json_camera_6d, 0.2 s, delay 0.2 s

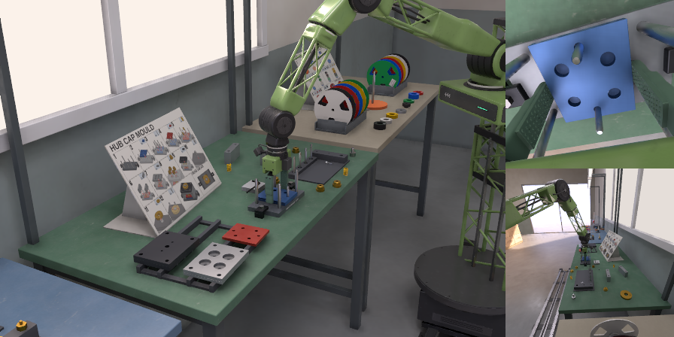R 79 83 1836, 2 93 37, 49 -33 81, 92. Base. Camera 788, -2 -93 -37
{"arm": {"position": [0.079, 0.083, 1.836], "rotation": [-0.874, -0.167, 0.456, 0.485, -0.333, 0.808], "gripper": 0.092}, "base": [0.000, 0.000, 0.000]}

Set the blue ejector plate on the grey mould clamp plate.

{"arm": {"position": [0.079, 0.083, 1.836], "rotation": [-0.874, -0.167, 0.456, 0.485, -0.333, 0.808], "gripper": 0.104}, "base": [0.000, 0.000, 0.000]}
